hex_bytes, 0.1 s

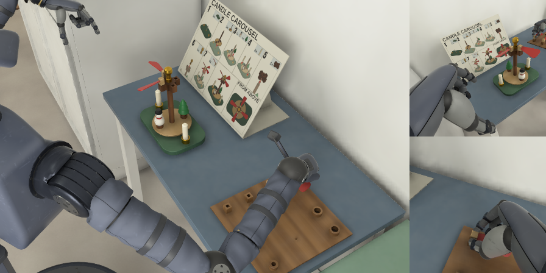R 241 1028 882, -24 88 40, 86 0 51, 2, tips 15 34 124, 16 57 125, 6 44 71, -10 40 63, -21 39 57. L -385 808 1244, 28 90 -34, -94 17 -31, 59, tips 15 3 125, 15 -97 125, 6 -44 74, -10 -40 66, -22 -39 60. Base. Camera 1838, 0 71 71, 100 1 0

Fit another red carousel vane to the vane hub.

8657EF78B800800800FFF8008008008008008008008008008008008007FE8007F2800800800800800800632800800800800800800800800800800800800800800800800800800
